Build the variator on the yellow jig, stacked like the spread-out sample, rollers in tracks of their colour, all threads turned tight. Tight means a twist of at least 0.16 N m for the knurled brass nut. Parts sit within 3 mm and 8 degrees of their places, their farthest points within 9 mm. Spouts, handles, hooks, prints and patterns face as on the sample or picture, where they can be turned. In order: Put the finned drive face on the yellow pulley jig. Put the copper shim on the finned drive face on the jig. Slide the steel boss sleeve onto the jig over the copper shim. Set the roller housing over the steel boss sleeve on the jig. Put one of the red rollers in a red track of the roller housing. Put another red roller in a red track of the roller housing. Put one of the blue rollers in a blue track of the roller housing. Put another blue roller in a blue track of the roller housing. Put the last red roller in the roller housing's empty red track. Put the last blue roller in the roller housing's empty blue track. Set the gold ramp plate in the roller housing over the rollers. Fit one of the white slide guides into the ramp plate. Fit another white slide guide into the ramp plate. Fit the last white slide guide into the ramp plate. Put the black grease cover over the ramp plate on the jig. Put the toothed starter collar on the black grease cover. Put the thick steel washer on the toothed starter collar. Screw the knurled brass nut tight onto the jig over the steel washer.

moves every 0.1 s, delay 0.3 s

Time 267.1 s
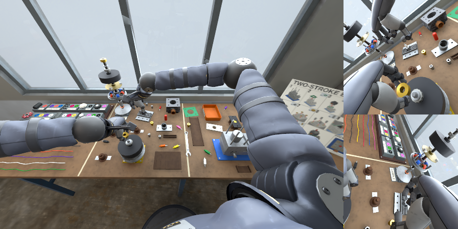C545 R455602363500600500419500559022t517521607i517573608m506543574r490540566l479539560e554541341 L448608327499600504512504401024t516473624i524434626m506434625r490457556l478458550e383534264 E476545

hold
hold
L499502500500500498500
L498505499500499496500
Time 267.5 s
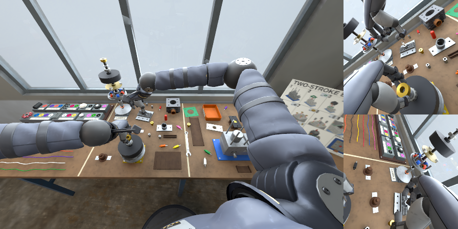C545 R455602363500600500419500559022t517521607i517573608m506543574r490540566l479539560e555541341 L449610327500600504512504401024t516473624i524434626m506434625r490457556l478458550e384536265 E476545

L498508498
L499508498500503499500
L500505500500518500500e492497489
L500501500500532500500e489491482
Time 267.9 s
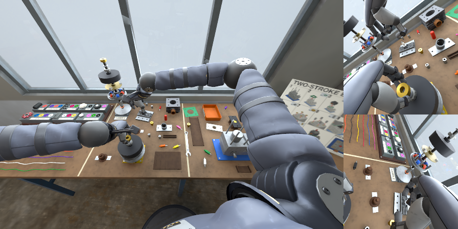C545 R455602363500600500419500559022t517521607i517573608m506543574r490540566l479539560e555541341 L449612327503600504513503401024t516473624i524434626m506434625r490457556l478458550e383538263 E476545

L500501500500533500500
L500501500500528500500
L500501500500525500500e504479497
L500501499499525500500
